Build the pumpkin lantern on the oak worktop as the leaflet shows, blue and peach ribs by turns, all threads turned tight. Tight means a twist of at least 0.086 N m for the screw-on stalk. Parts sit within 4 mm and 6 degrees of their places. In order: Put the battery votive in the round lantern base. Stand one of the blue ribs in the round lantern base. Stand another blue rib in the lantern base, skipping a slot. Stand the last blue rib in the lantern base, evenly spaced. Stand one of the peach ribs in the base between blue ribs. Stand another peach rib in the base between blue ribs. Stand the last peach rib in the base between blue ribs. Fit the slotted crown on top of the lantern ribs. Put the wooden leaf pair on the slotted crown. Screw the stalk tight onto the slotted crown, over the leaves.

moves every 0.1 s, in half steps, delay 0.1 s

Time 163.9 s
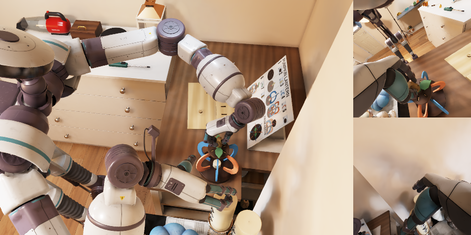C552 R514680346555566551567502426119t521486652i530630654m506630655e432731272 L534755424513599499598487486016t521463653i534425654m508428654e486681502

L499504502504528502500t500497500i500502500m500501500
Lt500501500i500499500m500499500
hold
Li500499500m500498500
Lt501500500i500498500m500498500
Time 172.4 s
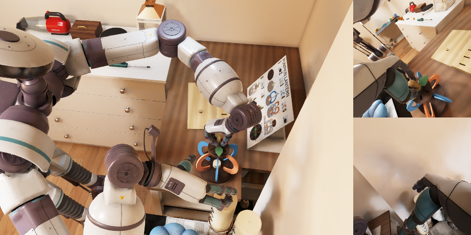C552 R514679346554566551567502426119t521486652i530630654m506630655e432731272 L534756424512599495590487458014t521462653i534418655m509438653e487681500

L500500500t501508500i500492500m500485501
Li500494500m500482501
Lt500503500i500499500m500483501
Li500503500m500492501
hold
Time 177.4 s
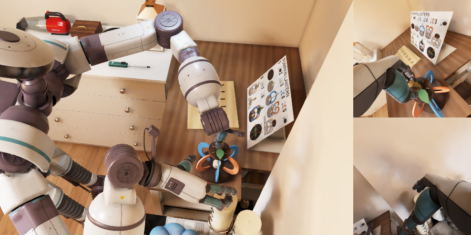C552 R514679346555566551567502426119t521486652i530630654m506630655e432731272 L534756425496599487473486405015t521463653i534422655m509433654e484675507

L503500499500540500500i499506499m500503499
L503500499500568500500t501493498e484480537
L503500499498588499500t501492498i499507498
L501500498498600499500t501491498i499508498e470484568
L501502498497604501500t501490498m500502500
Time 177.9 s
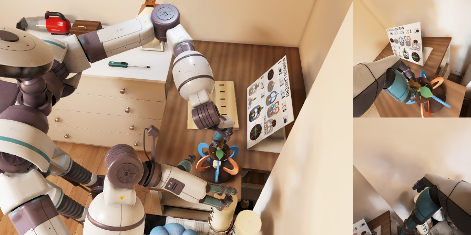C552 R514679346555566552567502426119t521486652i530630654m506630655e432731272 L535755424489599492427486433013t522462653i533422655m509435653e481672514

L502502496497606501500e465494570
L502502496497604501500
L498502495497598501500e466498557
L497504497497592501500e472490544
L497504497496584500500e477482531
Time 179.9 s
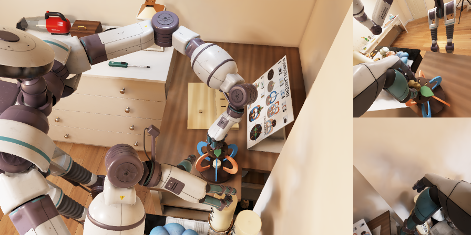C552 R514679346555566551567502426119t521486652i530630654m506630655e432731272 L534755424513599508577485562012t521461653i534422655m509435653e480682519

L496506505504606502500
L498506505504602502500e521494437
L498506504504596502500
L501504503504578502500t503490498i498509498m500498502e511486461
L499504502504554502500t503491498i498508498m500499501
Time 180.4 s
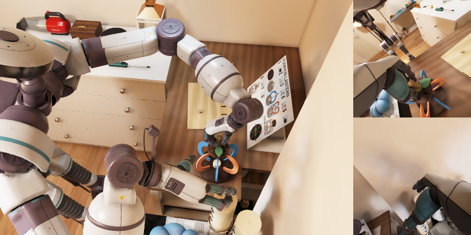C552 R514679346555566551567502426119t521486652i530630654m506630655e432731272 L534755424514599495596485476012t521462653i534422655m509436653e486681503

L501504503503528499500t501496499i499503499
Lt500501500i500500499m500500499
Lm500499500
L499504502502500501500t500501500i500499500m500498500
Li500499500
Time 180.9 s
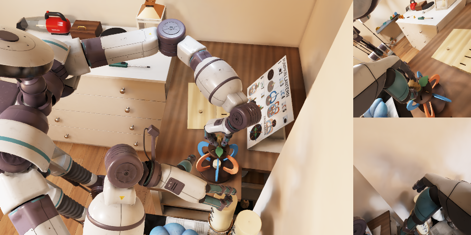C552 R514679346555566551567502426119t521486652i530630654m506630655e432731272 L534755424513599494590485459015t520464653i534421654m508436653e487680500

Lt500502499i500497500m500496500
Lt500506500i500493500m500490501
Lt501506500m501483501
Lt501504500i500497500m501484501
L500500500500498500500t501501500i500501500m500492501
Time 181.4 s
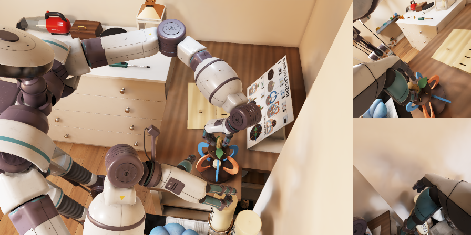C552 R514679346555566551567502426119t521486652i530630654m506630655e432731272 L534756424513599494590486459031t521469653i534414654m509422654e487680500

L500500500500488500500i500503500m500498501
L500500500500472500500t500499500
L501500498500446500500e494506519
L501500498500420500500
L501500498500404500500e486510546
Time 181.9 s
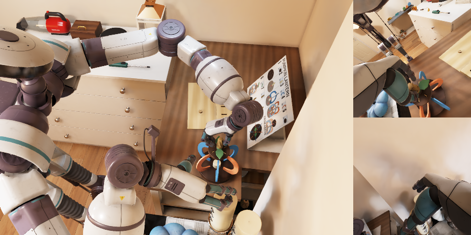C552 R514679346554566551567502426119t521486652i530630654m506630655e432731272 L534756424514599499598486487032t521469653i534417654m509417655e486681502

L500500500498398499500
L501498498498396499500e474502567
L501498498497394501500
L501498498497394501500t500499500e467490573
L501502498498396499500t500498500
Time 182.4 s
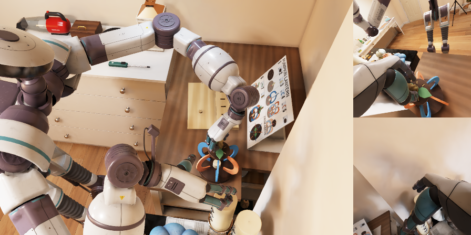C552 R514679346555566551567502426119t521486652i530630654m506630655e432731272 L534756424510599512568485571032t521469653i534417654m509417655e481682516

L504498500496400498500e466476566
L503498499496404498500
L502498501496412498500t500499500e470462548
L500500500496420498500
L502500501499426497500
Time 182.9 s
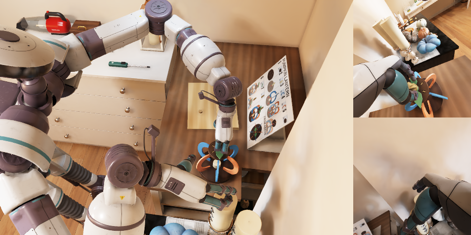C552 R514679346554566551567502426119t521486652i530630654m506630655e432731272 L534756424498599515489485598030t521467653i534417654m509417655e473675531

L503500499499430497500e486452511
L502498501499432497500
L501500503498432499500
L501502503500430500500e498504504
L501500503501426498500e500546511
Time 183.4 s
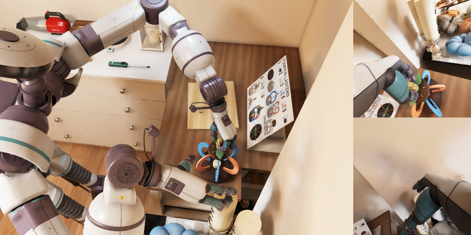C552 R514680346554566551567502426119t521486652i530630654m506630655e432731272 L534756424490599510432485572030t521467653i534417654m509417655e470664534

L503502503501422498500e505548504
L503500503501418498500
L501500503503414499500
L500498500503408497500e527494455
L499500502503400499500
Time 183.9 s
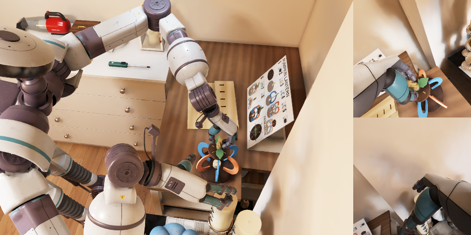C552 R514679346555566551567502426119t521486652i530630654m506630655e432731272 L534756424485599500401485506029t521467653i534417654m509417655e472672532

L499500502503396499500e536498433
L498502504504396500500
L498500504504398500500t500497500m500504500e535508426
L497500503504402502500t500496500m500505500
L497498501504416502500t500496500m500505500e524514441
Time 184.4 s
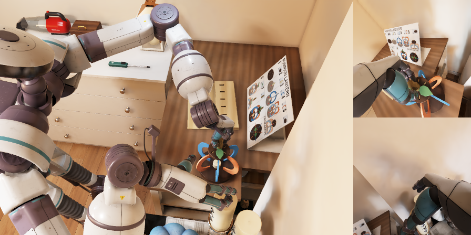C552 R514680346555566551567502426119t521486652i530630654m506630655e432731272 L535756425492599488437486424027t521466653i534417654m509419655e480673517

L496502500504440502500t500496500m500505500
L498500499502466501500t500499500m500505500
L497502501502486501500t500502500m500505500
Lm500506500
L500500500m500506500
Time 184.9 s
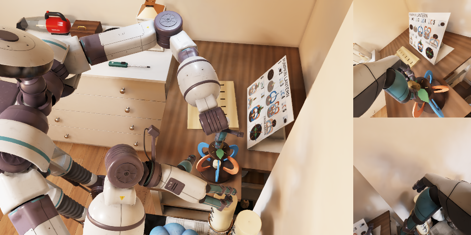C552 R514680346555566551567502426119t521486652i530630654m506630655e432731272 L534756425497599487471486405021t521464653i534417654m509427655e484676508

Lm500506500
Lm500506499
Lt500496500i499502500m500501499
Lt501493499i499503500m500501499
hold
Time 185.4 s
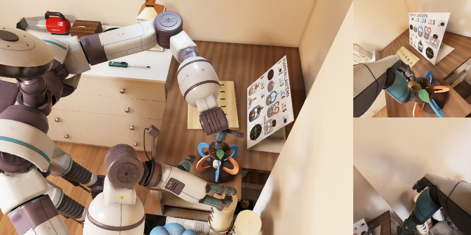C552 R514679346555566551567502426119t521486652i530630654m506630655e432731272 L534756425496599487471486405017t521463653i534418655m509433654e484676508

Li500502499m500502499
Lt500495499i500503499m500503499
L502500501500510500500t500494499i500504499
L502500501500526500500
L502500501500552500500t501494498i500504499e490482528
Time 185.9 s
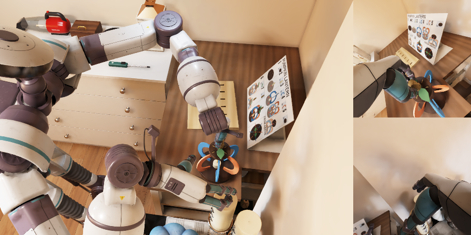C552 R514680346554566551567502426119t521486652i530630654m506630655e432731272 L534756425495599487466487407013t521460653i534419654m509435654e484676508

L503500499500576500500i499505499m500502499
L503500497497592501500e474482558
L501500498497600501500t501493499i499506499
L501500498498604499500t501491498e464492571
L499502497498604499500
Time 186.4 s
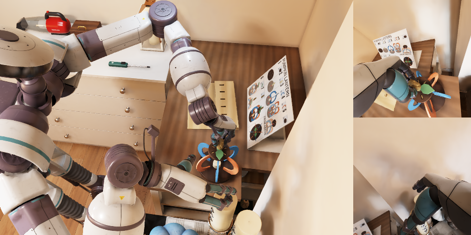C552 R514679346555566552567502426119t521486652i530630654m506630655e432731272 L534756424487599495411486457011t521459652i534419655m509436653e479672520

L500502496497604501500i499507498e465502563
L500504496497602501500m499502500e469486550
L500504496496592500500t502492498e477452527
L498504495495580502500e483434510
L497504497497572503500e489448500
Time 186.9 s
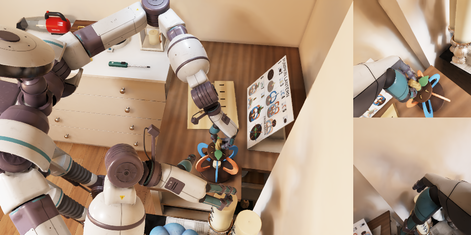C552 R514680346554566551567502426119t521486652i530630654m506630655e432731272 L535755424488599507411486543010t521459652i534419654m508438653e471666532

L497504497497568501500
L496506498499566502500
L497506501499566502500
L497506501498568504500e508546501
L496506500498570504500
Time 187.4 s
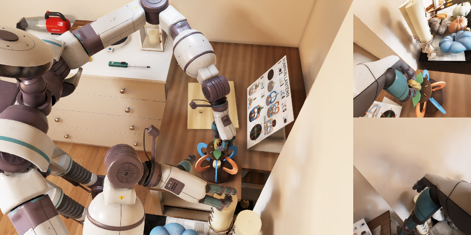C552 R514680346554566551567502426119t521486652i530630654m506630655e432731272 L535755424494599513453486587010t520459652i534419654m508438653e470664533

L495506498499570502500
L496504498499576502500t503492498i499508498m500499500e520546476
L496506500501584503500
L496506500501590503500e531540450
L496506500501598503500
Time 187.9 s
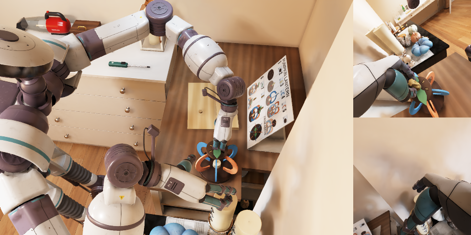C552 R514679346555566551567502426119t521486652i530630654m506630655e432731272 L534755424504599513522486597010t520459652i534419654m508438653e474676529

L495506502501602503500e539524428
L497508503503604503500
L496506505504604502500e534506423
L496506505504604502500
L498506505504604502500e523494434
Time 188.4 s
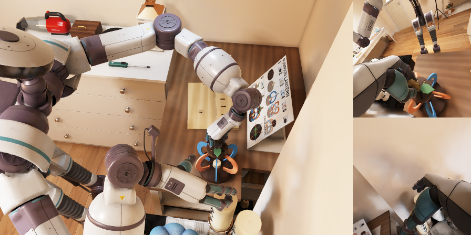C552 R514680346555566551567502426119t521486652i530630654m506630655e432731272 L534755424513599505591486540010t520459652i534420654m508438653e482682513

L498506504504600502500
L498506504504588502500t504491498m501499501e514488454
L498504504504564502500
L500504504502540501500t503495499i499504499
L501504503502518501500t500499500i500501500m499500500
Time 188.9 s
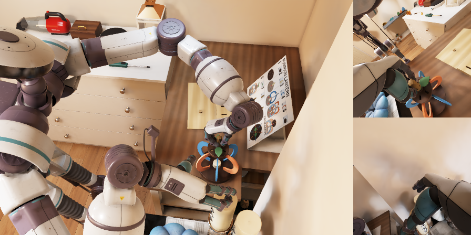C552 R514680346555566551567502426119t521486652i530630654m506630655e432731272 L534755424513599495593486467010t521459652i534420654m509437653e487679501

Lt499500500i500499500
L499504502503500499500t500501500m499499500
Li500499500m500498500
Lt501501500i500499500
Lt501504500i500496500m500495500
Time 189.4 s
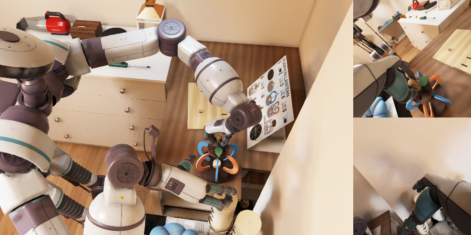C552 R514679346555566551567502426119t521486652i530630654m506630655e432731272 L534756424513599495591486462014t520461653i534418654m508436653e487679500

Lt501507500i500493500m501487501
Lt501507500m501483501
Lt501504500i500498500m501486501
Li500501500
Li500503500
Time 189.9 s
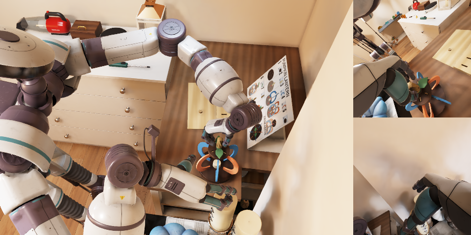C552 R514679346555566551567502426119t521486652i530630654m506630655e432731272 L534756424513599495591486462033t521469653i534412654m509419654e487679500

L500500500500494500500i500503500
L500500500500480500500i500503500
L500502500500458500500t501499501i500503500e497504512
L500502500500432500500
L501500498500412500500e487508538
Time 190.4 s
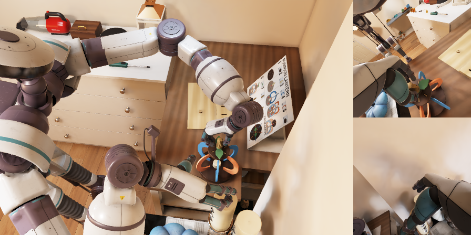C552 R514679346555566551567502426119t521486652i530630654m506630655e432731272 L534756424514599499598486483032t521469653i534416654m509417654e486680501

L501500498500402500500
L501498498498400499500t500499500e479504563
L501502498497398501500
L503500499498396499500t500499499e469494574
L503496499498396499500t500498499
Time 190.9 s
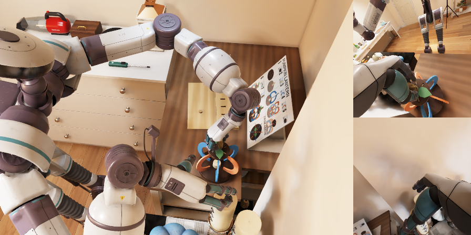C552 R514680346554566551567502426119t521486652i530630654m506630655e432731272 L534756424510599511574486566031t522468654i534417654m509417654e482682514

L503496499496398498500e464476571
L501500498496402498500
L503498499498408499500e468460552
L502500501498416499500
L502500501499424497500e477450527
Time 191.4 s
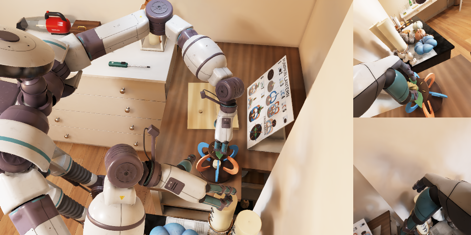C552 R514679346554566551567502426119t521486652i530630654m506630655e432731272 L534756424498599515495485599029t522467653i534417654m509417654e474675529

L502500501499428497500
L503498499499430497500
L500500500499432497500e492450499
L501500503499434497500e495478502
L501498503501432498500e497524512
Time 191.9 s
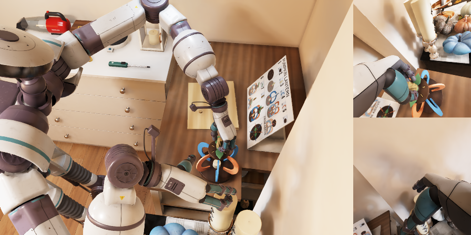C552 R514680346554566551567502426119t521486652i530630654m506630655e432731272 L534756424490599511436485576029t522467653i534417654m509417654e470662532

L501502503501428498500e502564514
L503500503501420498500e506584507
L502502505501410498500e515586491
L503498503503402499500
L499502502503398499500
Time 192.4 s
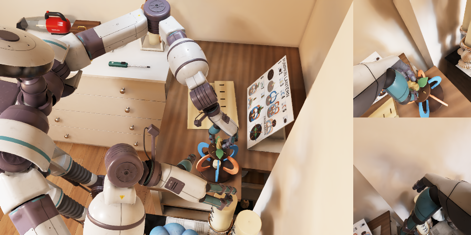C552 R514679346555566551567502426119t521486652i530630654m506630655e432731272 L534756424485599501402485513029t522467653i534417655m509417654e471676534

L502494501503396497500e535504437
L497500501504398500500e537490427
L497500501504400500500t500498500i500503500m500503500e536490424
L497502503504402500500t500496500i500505500m500505500
L497502501504414502500e527506440
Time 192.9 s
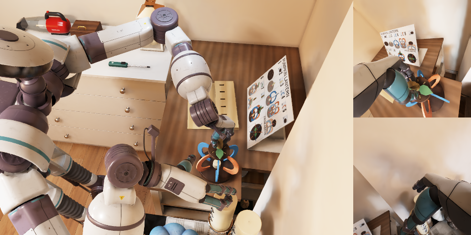C552 R514679346555566551567502426119t521486652i530630654m506630655e432731272 L534756424490599489431485429027t522466653i534418655m509418654e479678519

L497502501504438502500t499497500i500499500m500505500e520484450
L500498500504462502500t499502500i500499500m500505500e513474466
Lt500502500m500505500
L497500501502496501500m500505500
Lm500505500
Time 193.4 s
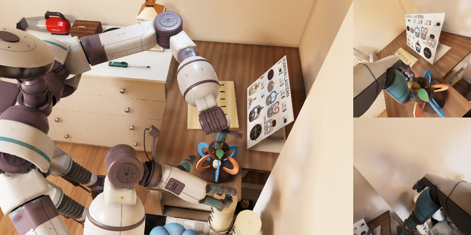C552 R514680346555566551567502426119t521486652i530630654m506630655e432731272 L534756424495599487465486407022t521465653i534419655m509426654e484677509

Lm500505500
Lm500505500
Lm500505500
L501500498500506500500t500496499i500502499m500501499
L501500498500522500500t501492499i499505499m500502498
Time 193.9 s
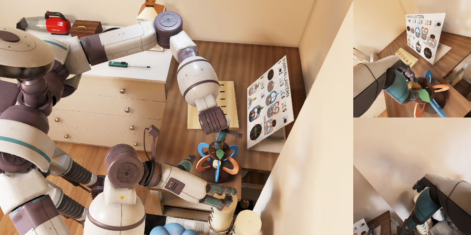C552 R514679346555566551567502426119t521486652i530630654m506630655e432731272 L534756425495599488465486407019t521466653i534419655m509433655e484677509

L503500499500544500500t501489498i499506499m499503498
L502500501500570500500m499504498e481480542
L501500498498590499500t500490497i499506498m499505497
L501500498498600499500t501488497i499507498m500505497e468484567
L501502498498604499500t501487496i499509497
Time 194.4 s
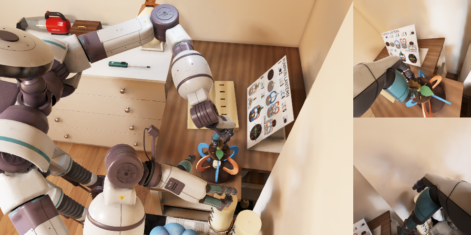C552 R514679346554566552567502426119t521486652i530630654m506630655e432731272 L534756424489599493420487441012t521461652i533421654m508436652e480674517

L502500496497606501500t502485496i499511497m500503499e462496571
L500500496497604501500t502483495i498512497m500504499
L497500497497598501500e469488550
L499502497496590500500t502483495i498514496m500504499e474486539
L499502497496582500500t502483495i498515496
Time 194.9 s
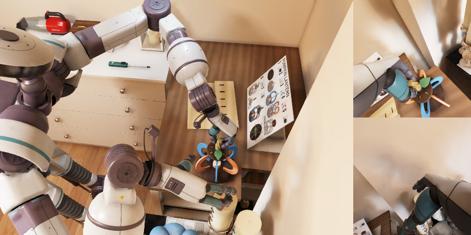C552 R514680346554566551567502426119t521486652i530630654m506630655e432731272 L534756424487599506405486529010t521459652i534420655m509437652e472671532

L496504498497578501500
L496504498497574501500e495514511
L496504498497572501500
L498506499499572502500
L496506498499572502500t502482494i498516495m500502500e509520489
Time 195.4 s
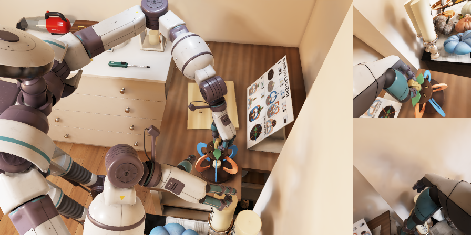C552 R514680346554566551567502426119t521486652i530630654m506630655e432731272 L534755424494599512446487583009t521459652i534421655m509438652e469673536

L496506498499572502500
L496506500501574503500e518530475
L496506500501580503500
L496506500501588503500e528536456
L495506502501594503500
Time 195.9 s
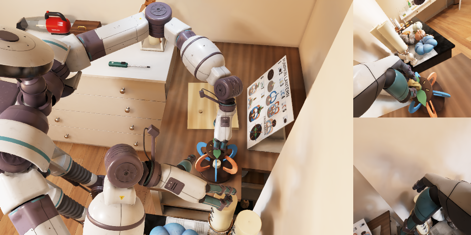C552 R514679346555566551567502426119t521486652i530630654m506630655e432731272 L534755424504599513512487598008t521459652i535421655m509439652e472680532

L495506502503602503500e537522431
L497508503504606502500t504482495m499500500
L497508503504606502500e535506421
L497508503504606502500e532500422
L497508503504602502500e527494429
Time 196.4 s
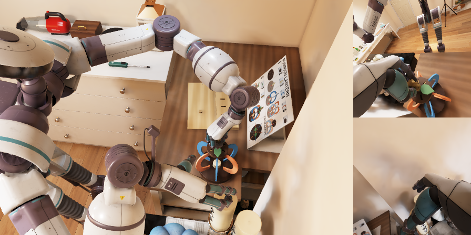C552 R514680346555566551567502426119t521486652i530630654m506630655e432731272 L534755424513599505587486548008t520458652i535421655m508439652e481685516

L498508504504592502500e522494442
L498506504504570502500t506482494i496516494m501500500e514494458
L498506504504546502500t504487496i497512496
L498506504502522501500t501496499i499503499m500500501
L499506502t499500500i501500500m500499500
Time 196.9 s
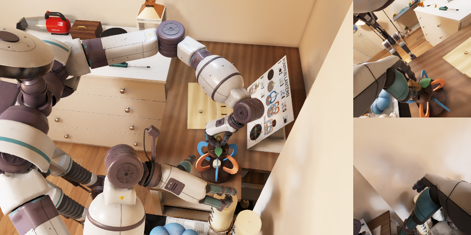C552 R514679346555566551567502426119t521486652i530630654m506630655e432731272 L534755424513599497598486486009t520459652i534421655m509439652e486684504

Lt499500500i501499500
L499504502502500501500t500500499m500497500
Li500499500
L500502500t500503500i500497500m500494501
Lt501508501i499493500m500486502
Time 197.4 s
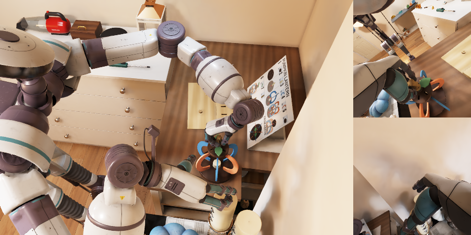C552 R514679346555566551567502426119t521486652i530630654m506630655e432731272 L534756424513599497598487485012t519461652i535419655m508438652e486684503

Lt502509501i499493500m500479502
Lt502505501i499497500m500480502
Li499501500m501490501
Lt501499500i499504499m501499500
L500500500500496500500i500504500
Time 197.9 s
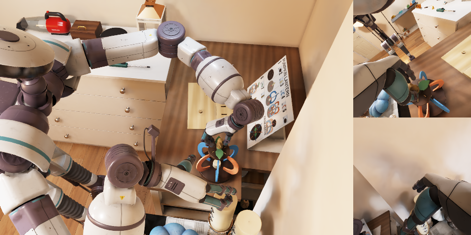C552 R514679346555566551567502426119t521486652i530630654m506630655e432731272 L534756424513599497598487485034t521469653i534414655m509415654e486684503

L500502500500484500500i500503500m500502500
L500502500501464503500
L501502498500438504500e491508525
L502500496498416504500t500499500
L503500499498402504500e476508564
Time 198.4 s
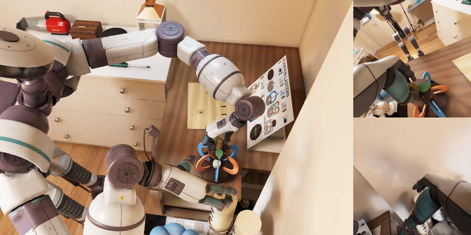C552 R514679346555566551567502426119t521486652i530630654m506630655e432731272 L534756424512599502598488518031t521469653i534417655m509417654e485685505

L500502500496394505500
L502500501494392504500e462500586
L502500501495394502500
L502498501493398501500t500499500e455484585
L500502500493402501500
